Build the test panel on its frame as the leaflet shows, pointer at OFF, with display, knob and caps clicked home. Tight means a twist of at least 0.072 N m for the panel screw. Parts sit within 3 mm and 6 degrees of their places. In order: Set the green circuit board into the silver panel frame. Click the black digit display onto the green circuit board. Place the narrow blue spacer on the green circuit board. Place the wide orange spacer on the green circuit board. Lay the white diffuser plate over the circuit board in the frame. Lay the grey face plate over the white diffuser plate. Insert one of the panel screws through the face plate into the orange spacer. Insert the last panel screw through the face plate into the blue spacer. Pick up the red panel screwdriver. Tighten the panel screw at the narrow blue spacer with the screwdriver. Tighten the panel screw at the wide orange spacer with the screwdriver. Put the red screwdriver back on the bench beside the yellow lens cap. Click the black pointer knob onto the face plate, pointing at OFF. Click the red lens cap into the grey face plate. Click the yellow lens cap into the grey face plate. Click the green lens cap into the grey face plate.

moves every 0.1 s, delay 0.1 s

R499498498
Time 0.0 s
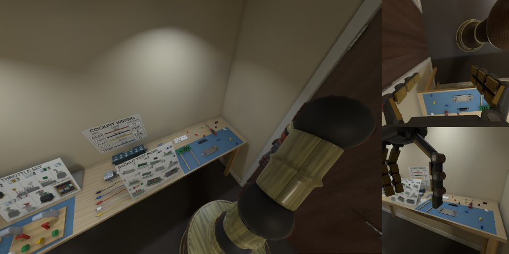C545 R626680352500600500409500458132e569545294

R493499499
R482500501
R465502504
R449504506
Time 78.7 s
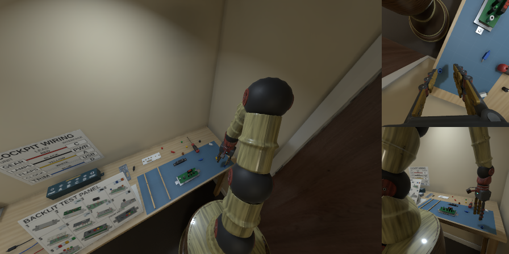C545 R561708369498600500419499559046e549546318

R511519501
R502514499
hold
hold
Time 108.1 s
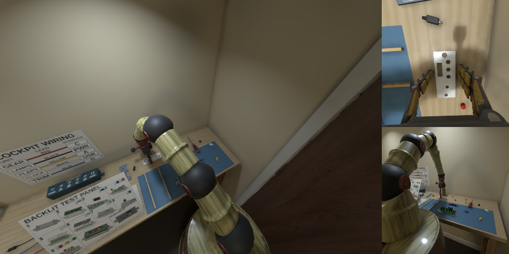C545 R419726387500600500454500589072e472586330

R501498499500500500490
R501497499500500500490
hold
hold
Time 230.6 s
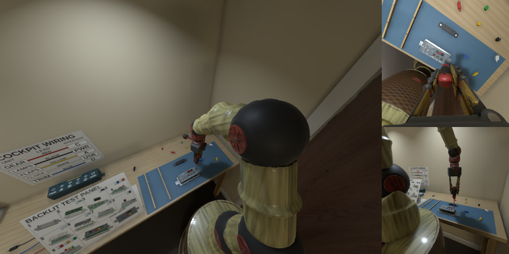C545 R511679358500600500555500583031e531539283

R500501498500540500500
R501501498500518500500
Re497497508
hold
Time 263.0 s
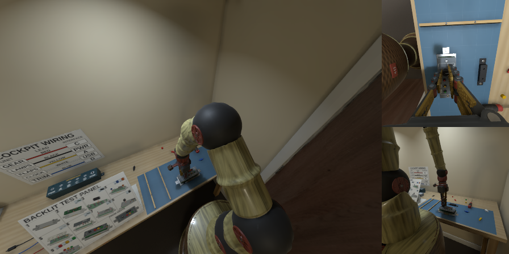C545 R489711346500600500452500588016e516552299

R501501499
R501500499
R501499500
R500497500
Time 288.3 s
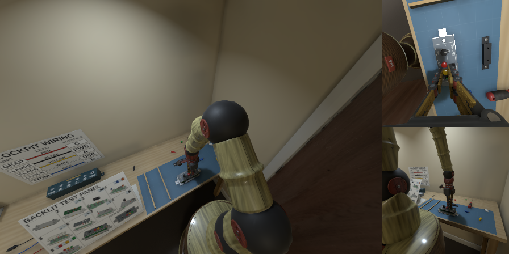C545 R502713352500600500463500593013e521553304

hold
hold
R501503499
R501501499
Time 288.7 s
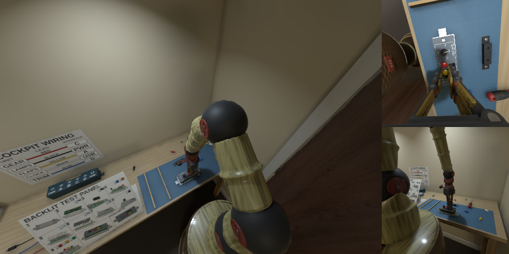C545 R502713352500600500463500593013e520554305

R501499499
R501497499
R501496499
hold
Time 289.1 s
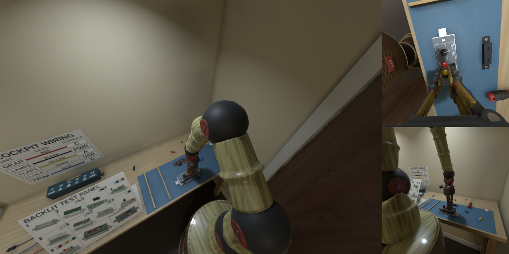C545 R502713351500600500463500593013e521553303

hold
R501496499500500500510
R501496499500500500509
hold
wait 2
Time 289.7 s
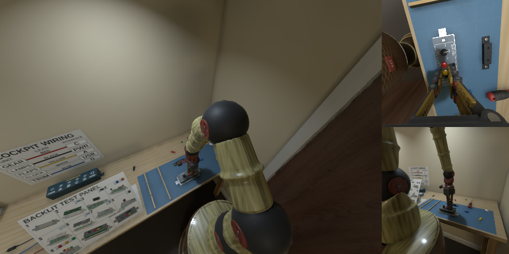C545 R503713351500600500463500593014e521553303

hold
R501493500
R500484502
R496479515
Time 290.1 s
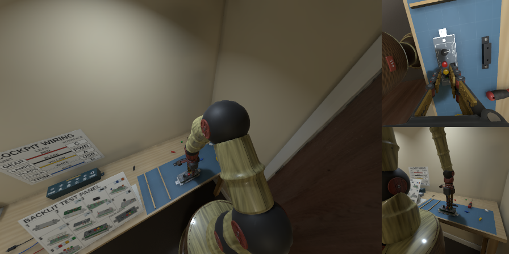C545 R502712351500600500463500593023e521553303

R491482535500501500500
R487491552500502500500
R484497562500502500500
R484499563500502500500
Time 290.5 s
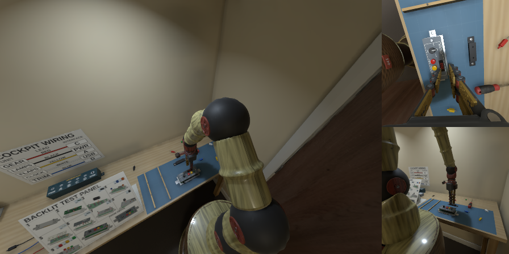C545 R499706364500600500464500593023e520552307

R484498562501502500500
R484498560501502500500
R484498560501502500500
R483498562501502501500
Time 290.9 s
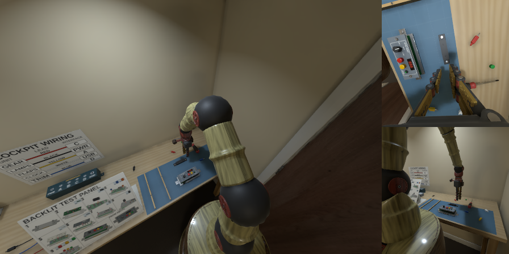C545 R493706388500600499467501594023e516560320

R483499563501502501500
R484499561
R485499559502502500500
R487504551502502500500
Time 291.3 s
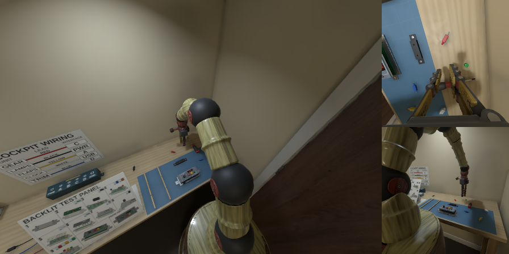C545 R486706413500600498469501595023e512572335

R491512537
R495518520
R498518508
R500512500
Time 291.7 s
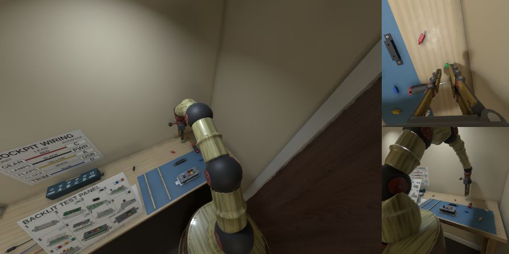C545 R482710428501600499471501596023e510584344

R501505498
hold
hold
hold
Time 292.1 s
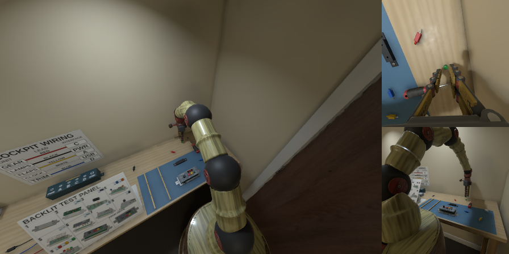C545 R482714429500600500471500596023e509586346

R501506500500500500506
R502514500
R502520499
R501519499
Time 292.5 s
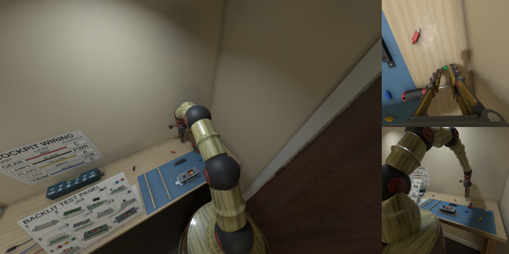C545 R482718430500600500471500596023e509587347

R501516499
R501512499
R501509499
R501506499
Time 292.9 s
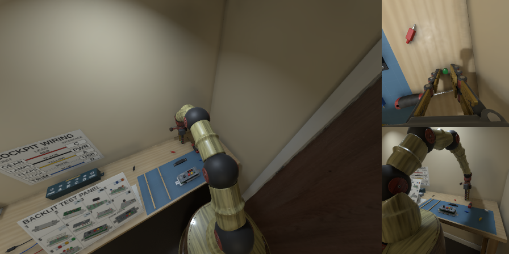C545 R482724429500600500471500596028e508592349

hold
R501502498
hold
hold
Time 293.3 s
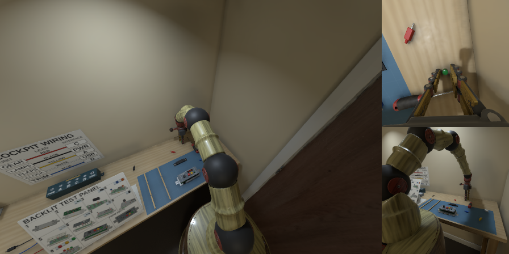C545 R482725430500600500471500596028e508593350

R501498499500501500490
R501496498500501500490
R501495499500500500490
hold
hold
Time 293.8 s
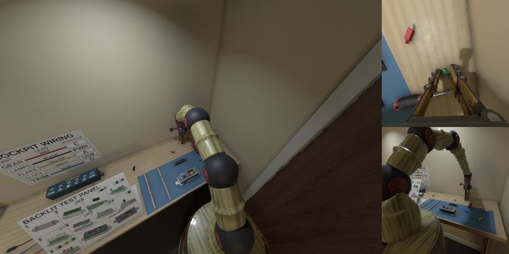C545 R482725430500600500471500596028e508592349

R501498498500500500483
hold
R500498499
hold
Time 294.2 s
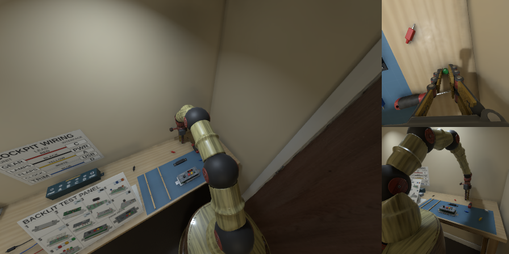C545 R482724429500600500471500596017e508592349

hold
hold
hold
hold
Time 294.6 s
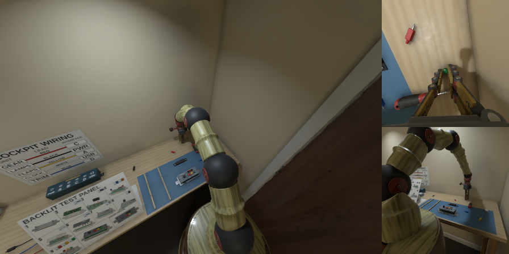C545 R482724430500600500471500596014e508592349

hold
hold
R501498498
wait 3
R501486499
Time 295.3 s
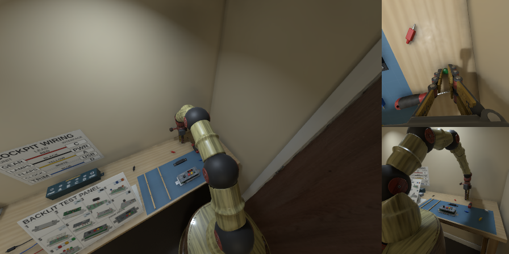C545 R482724429500600500471500596014e508592349

R501472499
R501456497
R503453490
R510462472
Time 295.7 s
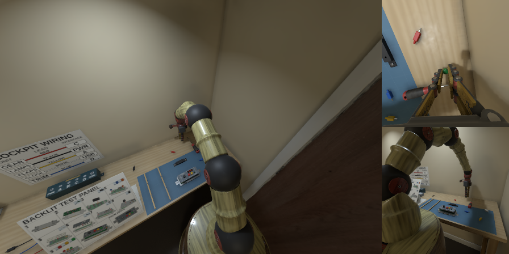C545 R483713428500600501471499596014e509586346

R517477452499501500500
R522491437499502500500
R523495434
R524498433499501500500
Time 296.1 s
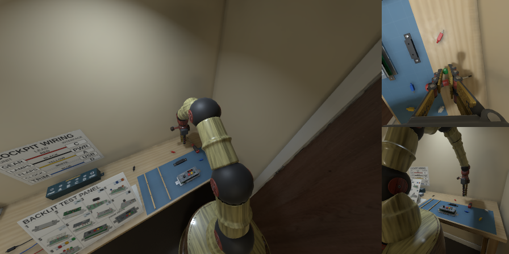C545 R489705410500600501473499596014e514570333

R524499433499501500500
R523499434
R523499433499502499500
R523498433
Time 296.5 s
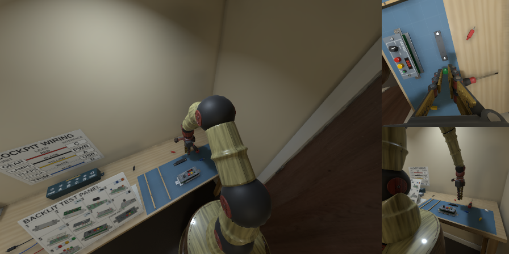C545 R497705384499600501474499597014e519559318

R523499434
R521500441498501500500
R517502452
R511508470
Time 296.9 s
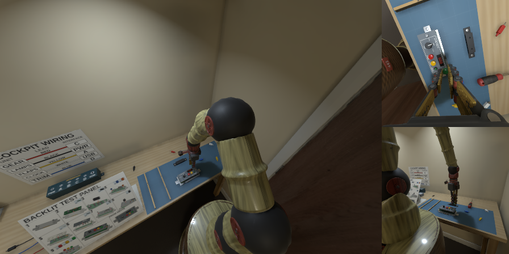C545 R505705360500600501476499597014e524551303

R505512487
R502509496
hold
R501498499
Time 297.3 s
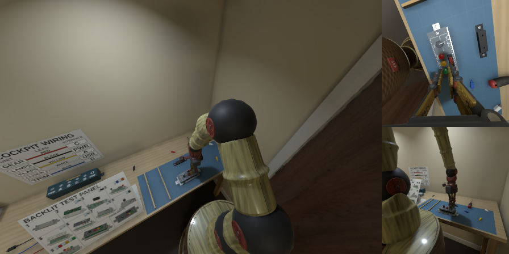C545 R507709354500600499476501597014e524551302

hold
hold
hold
hold
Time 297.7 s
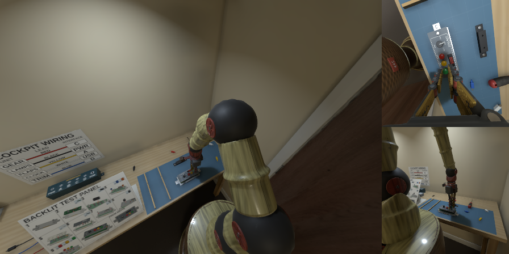C545 R507709354500600500476500597014e524551302

hold
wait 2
R501499500
R501501500
R501503500
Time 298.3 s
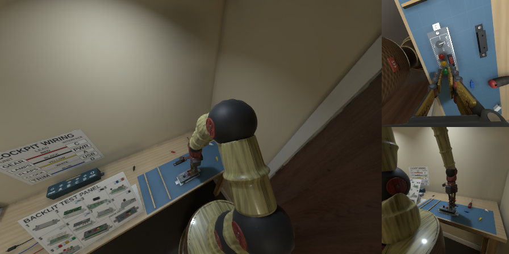C545 R507709354500600500476500597014e524551302

R501505499
R501505499
R501505499
hold
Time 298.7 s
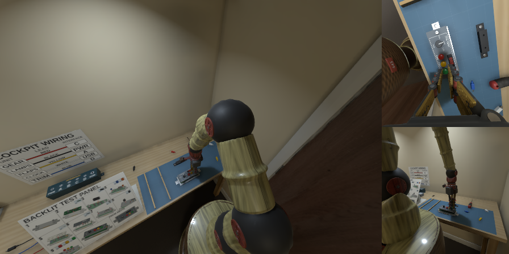C545 R507711354500600500476500597014e524552303

hold
R501501499
hold
hold
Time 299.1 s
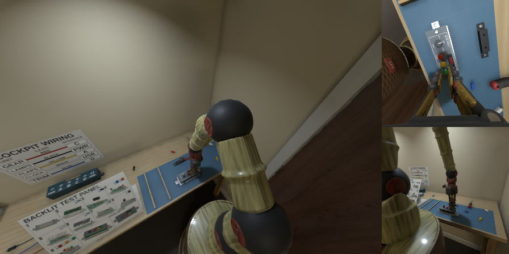C545 R507712354500600500476500597014e523553304

R501501498
R501503498
R501504499
R501504499
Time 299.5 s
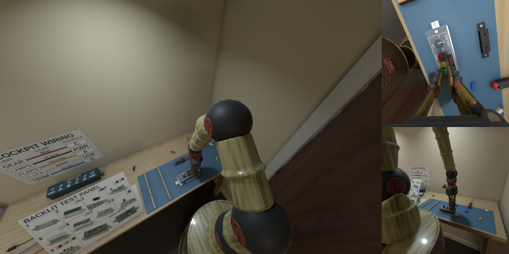C545 R507713354500600500476500597014e523553304

R500504499
hold
R500502498
R500500498
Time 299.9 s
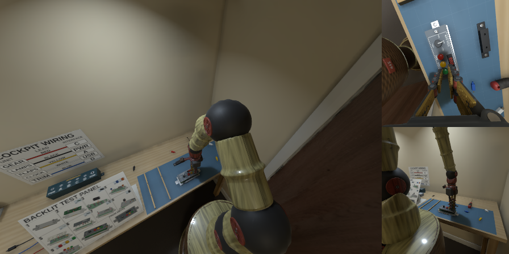C545 R507713355500600500476500597014e523554305

R500497498
R500495498
hold
hold
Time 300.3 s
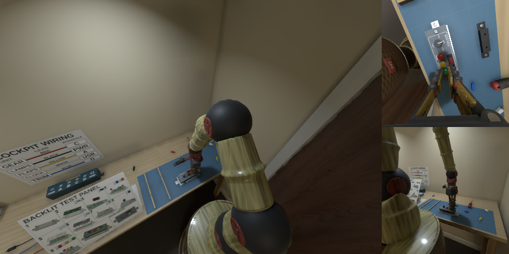C545 R507713354500600500476500597014e523553304

R500495498501500500510
R500495498500500500508
hold
R500495498500500501500
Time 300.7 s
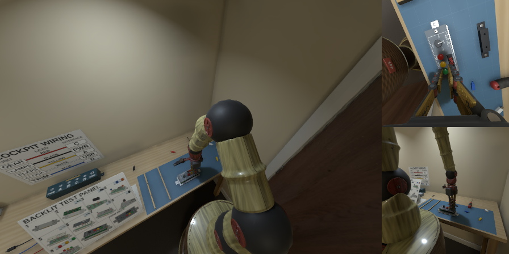C545 R507713354501600500476500597014e523553303

hold
hold
R500495501
R501492501
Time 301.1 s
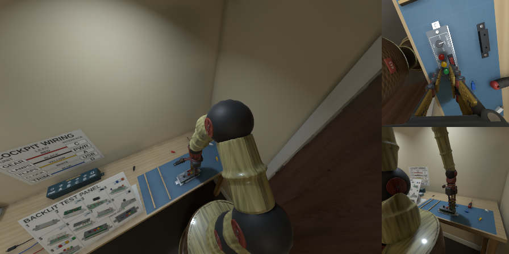C545 R507712354500600501476499597022e524553303

R501485501
R501483500
R501485499
R501492498
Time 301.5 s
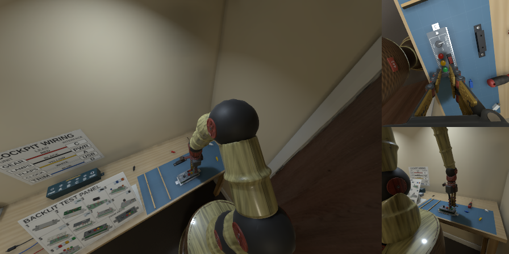C545 R507708354500600501476499597022e525550300

hold
hold
hold
hold
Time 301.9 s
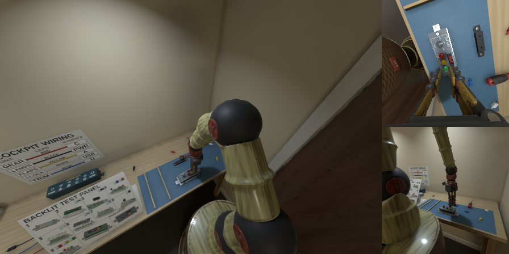C545 R507706354500600500476499597022e525550299

R491490497500500500540
R480482494500500500540
R468473491500500500540
R462469489500500500540
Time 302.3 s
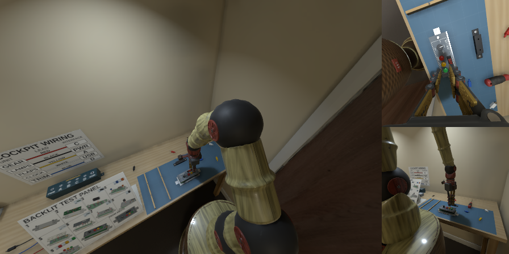C545 R503703353500600501476499597022e524548296

R460467490500500500540
R463470491499500501540
R472477492499500501540
R482484495499500501537
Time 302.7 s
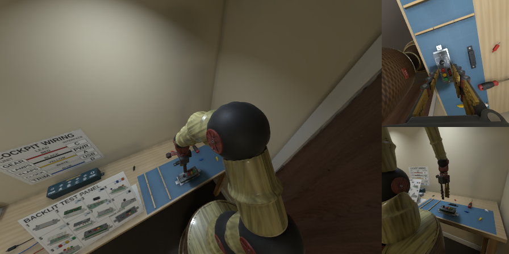C545 R489691349501600501476499597043e522544288

R492491498
hold
hold
hold
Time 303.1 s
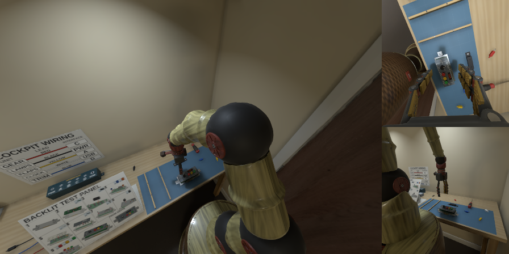C545 R483687348500600500476500597079e522543286

hold
hold
hold
hold
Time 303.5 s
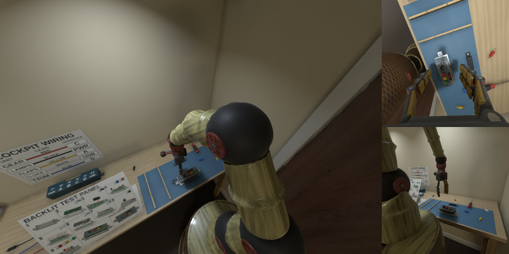C545 R483687348500600500476500597080e522543286

hold
hold
hold
hold
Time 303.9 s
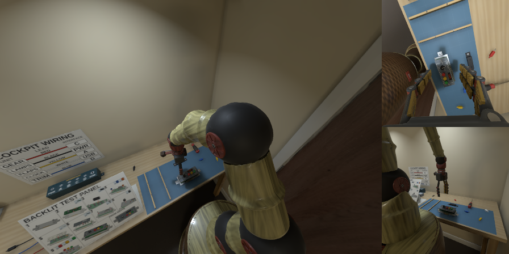C545 R483687348500600500476500597080e522543286

done
